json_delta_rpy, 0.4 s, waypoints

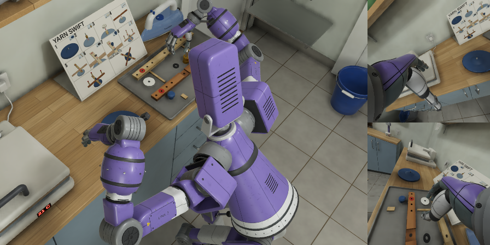R 484 -382 171, -9 25 -96, 58 80 15, 42, tips 15 18 124, 21 75 125, 4 75 125, -12 76 122. L 375 279 336, 0 0 -100, -100 0 0, 96, tips 15 12 123, 21 -106 124, 4 -106 125, -13 -107 122. Base. Camera -130 843 1465, 25 -55 -80, -86 -50 8

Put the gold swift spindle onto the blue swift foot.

{"right": {"position": {"x": 19.7, "y": -48.9, "z": 14.2}, "rotation": {"roll": -8.1, "pitch": -3.0, "yaw": 2.2}, "thumb": {"thumb_x": 0.1, "thumb_y": -0.1, "thumb_z": 0.0}, "index": {"index_x": 0.0, "index_y": 0.7, "index_z": 0.1}, "middle": {"middle_x": 0.0, "middle_y": 0.2, "middle_z": 0.0}}, "left": {"position": {"x": 0.0, "y": 0.1, "z": 0.0}}, "base": {"forward": -0.2, "left": -0.1, "turn_left": 0.0}}
